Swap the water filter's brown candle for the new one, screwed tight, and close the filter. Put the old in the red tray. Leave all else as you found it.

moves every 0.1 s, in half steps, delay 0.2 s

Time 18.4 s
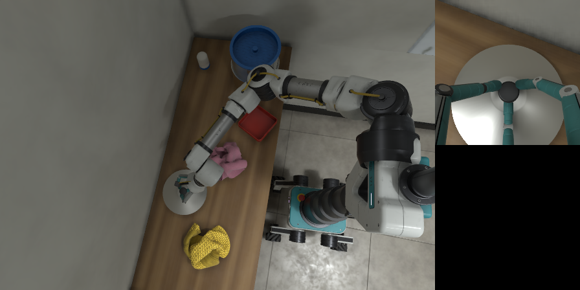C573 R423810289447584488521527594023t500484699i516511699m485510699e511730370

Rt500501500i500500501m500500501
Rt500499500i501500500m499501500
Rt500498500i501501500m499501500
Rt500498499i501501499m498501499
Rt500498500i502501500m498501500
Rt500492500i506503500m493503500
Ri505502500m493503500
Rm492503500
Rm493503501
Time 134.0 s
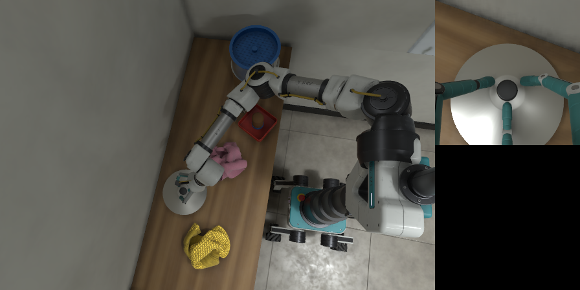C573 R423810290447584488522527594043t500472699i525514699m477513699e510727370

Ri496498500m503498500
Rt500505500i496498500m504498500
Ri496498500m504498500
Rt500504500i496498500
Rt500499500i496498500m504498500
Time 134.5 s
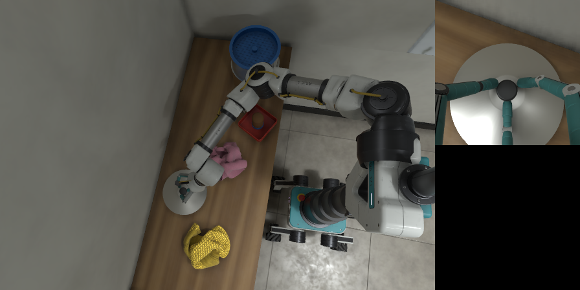C573 R423810290447584488522527594029t500479699i519511699m483510699e510728370

Ri500499500m504498500
Rt500503499i497498499m503498499
Rt500510497i489493496m510494496
Rt500514496i484491494m514492494
Rt500512497
R503486497m514492495
R504466498t500510497
R503436503498502501500
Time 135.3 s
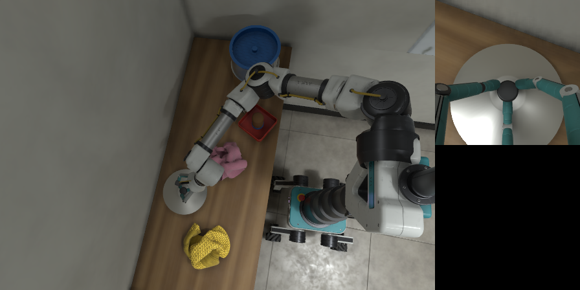C573 R423810290447584488522527594024t500481699i516510699m485509699e510728370

R509406509498508501500
R520388528500514500500t500511497i485490494m515492494
R537388551500520500500t500512496i483489493m517490493
R551402578499524498500t500514495i481487492m519489492
R561414595499526498500t500515495i480487492m520489492
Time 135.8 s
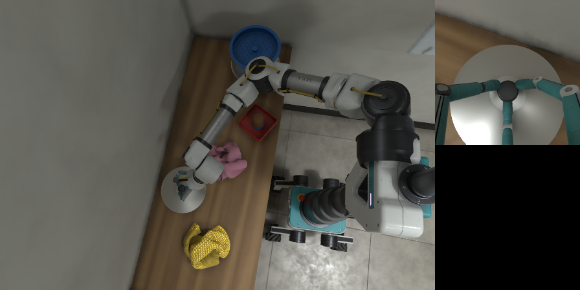C573 R425796293446584490527528592024t500482699i516510699m485509699e510721376

R565424604501526497500e549454583
R568428605502528499500
R568428605502528499500
R568430605502528499500
R568430605502526499500
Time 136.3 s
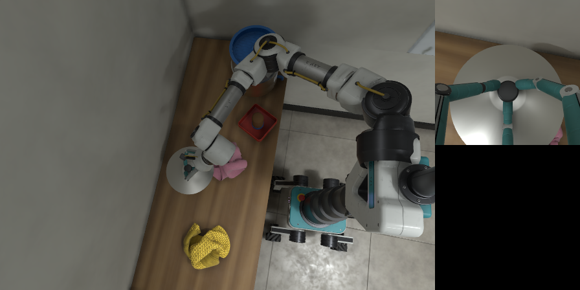C573 R437779313446584500543528586023t500482698i516510699m486509699e520712393

R568432605502526499500
R567430608502526499500
R567430608502528499500
R567430608502528499500
R568430605501528497500
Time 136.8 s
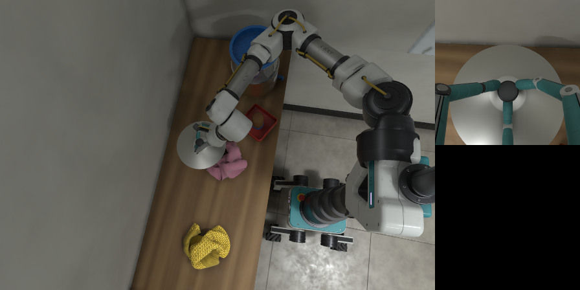C573 R450766336447584510558528577023t500482698i516510699m486509699e535704406

R568430605501526497500
R568430605502526499500m521490492e601450548
R568432605502528499500
R567434608503528501500
R568440610502528499500
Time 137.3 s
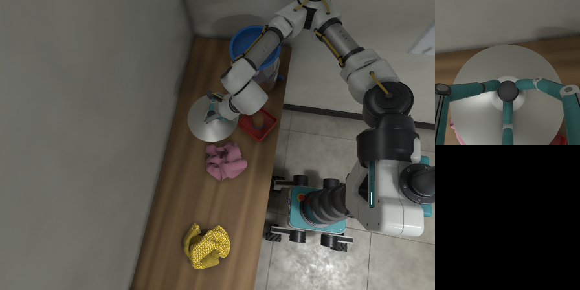C573 R464752358450584520571527565023t500482698i516510699m486509699e554695417

R571448612502528499500
R572458614502528499500
R573472616500526500500
R574482618500526500500
R575490620500526500500
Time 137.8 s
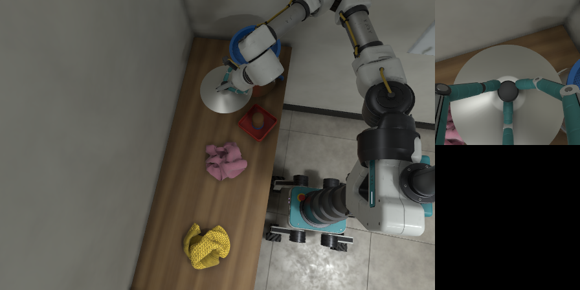C573 R478742382455584530582527550023t500482698i516510699m486509699e577688422

R575492620500528500500
R574494622502528499500e628474487
R572494619502526499500i479488492
R570494615501526502500
R561502595501522502500
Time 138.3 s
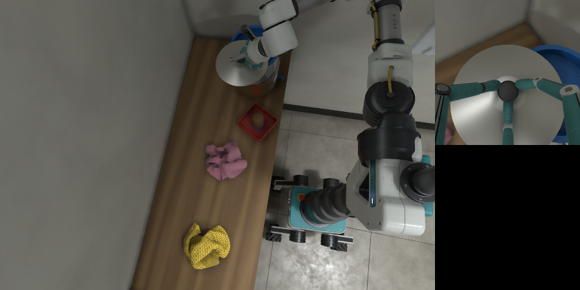C573 R493741407461584537590527534023t500482698i516510699m486509699e603682420

R544516568
R526522537502508499500
R512518517
hold
R504500498
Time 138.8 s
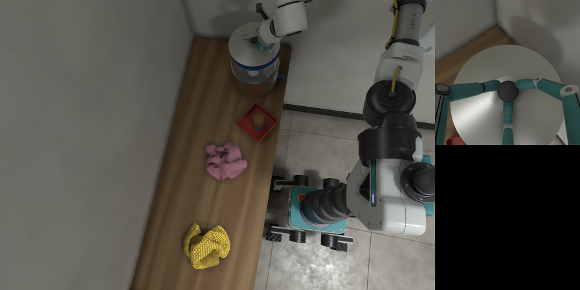C573 R503743424465584542593527523023t500482698i516510699m486509699e614679417

hold
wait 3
R500496496
hold
R498496496
hold
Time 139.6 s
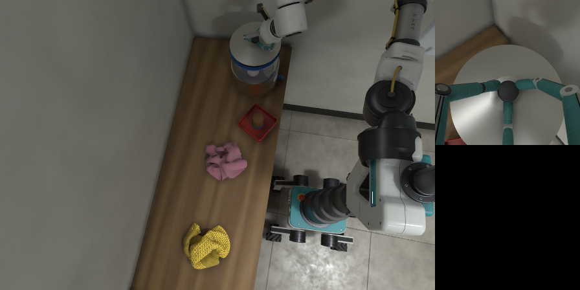C573 R504744424466584542594527523023t500482698i516510699m486509699e614679417

hold
hold
R500502496505500506500
R499508494510500508500
R501512493510500508500
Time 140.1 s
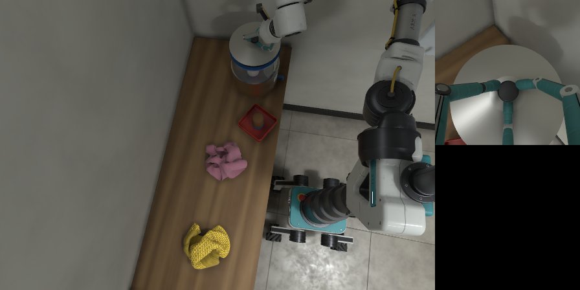C573 R503744424465583543593527523023t500482698i516510699m486509699e614679417

R503510492
R506508489
R509504487
R508504488499500498500
R506502493497500497500
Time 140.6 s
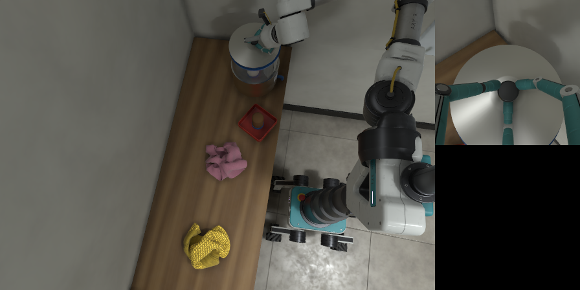C573 R504747423462580546592530524023t500482698i516510699m486509699e615679417

R499504498496500495500
R496506502494500496500
R496504502
Rt500514496i478488491m521491492
hold
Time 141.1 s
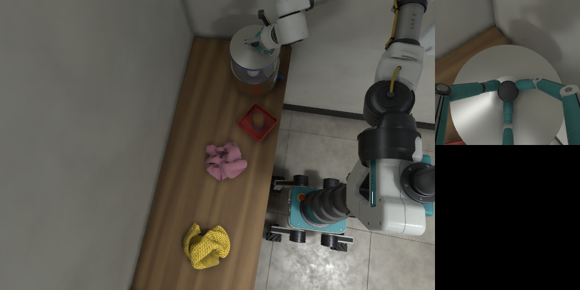C573 R504749423464582544593528523023t500482698i516510699m486509699e614679417

hold
R503498497502498499500t500510497i484491494m516493494
Rt500503499i495497498m505497498
R503496497501498497500t500499500i501500500m499500500
R501496497501498497500t500499500i501500500m499501500
R501496497501496497500t500498500i501501500m499501500
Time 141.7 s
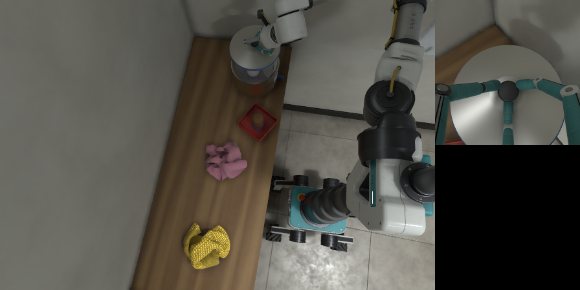C573 R504749423464582544593528524025t500482698i517511699m485510699e614679417

R502494495t500498500i502501500m499501500
R507484490t500494500i505502500m494503500
R512468483500500500500t500488501i510505500m487507500
R520448476499502503500t500484501i513507500m484508500
R523430469499504503500t500485501i513507500m486507500e523500492
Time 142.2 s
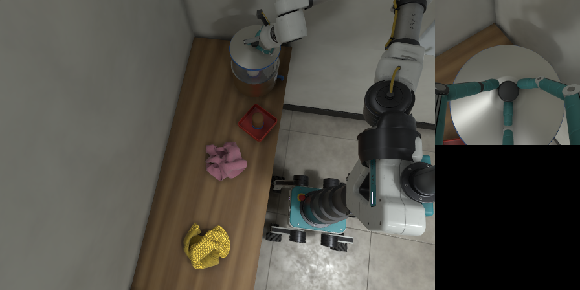C573 R504748423465583543593526526035t500476699i521513699m480512699e614679417

R526412466499504503500t500491500i508504500e521504493
R528400465
R527394468
R523396469
R520412476
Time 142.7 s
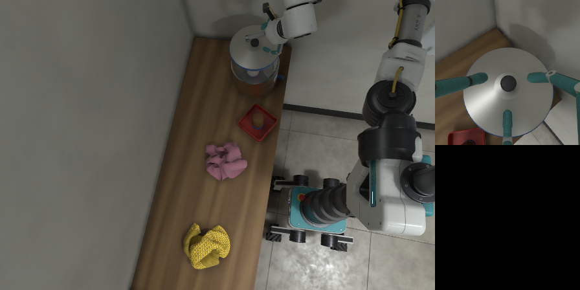C573 R508732417464582544593528524069t500459699i535521699m464521699e617679416

R513432481
R508460488
R506478493
hold
hold
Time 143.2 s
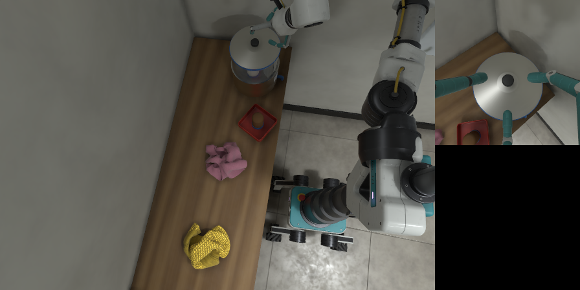C573 R511718413464583544593528524070t500459699i535521699m464521699e616679417

hold
hold
hold
hold
R500498496
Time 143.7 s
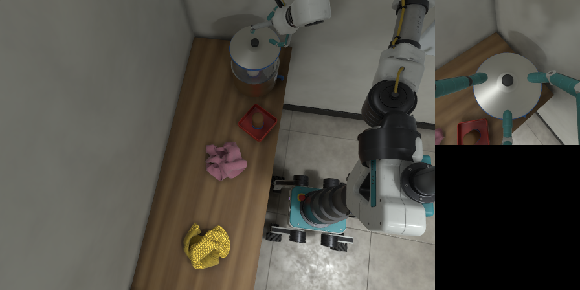C573 R512718413464583544593528524070t500459699i535521699m464521699e616679417

hold
hold
hold
hold
hold
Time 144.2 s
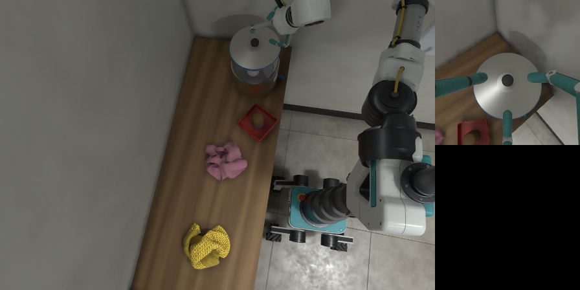C573 R512718413464583544593528524070t500459699i535521699m464521699e616679417

done
